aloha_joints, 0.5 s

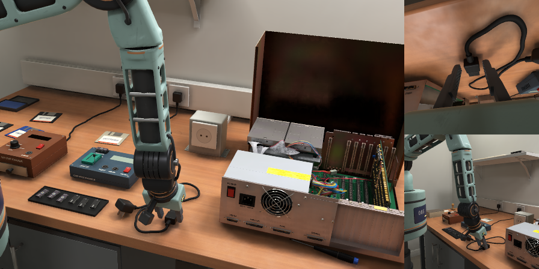R joints 24 66 5 109 -76 -18 9, 532 -84 14, 29 30 -91, -71 70 0, 40. Torso joints 297. Camera 183 -870 646, 43 80 -42, 89 -46 4
[0.417, 1.151, 0.090, 1.901, -1.330, -0.321, 0.162, 0.50, 0.297]

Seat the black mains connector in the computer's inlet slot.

[0.408, 1.173, 0.088, 1.883, -1.310, -0.321, 0.147, 0.00, 0.297]
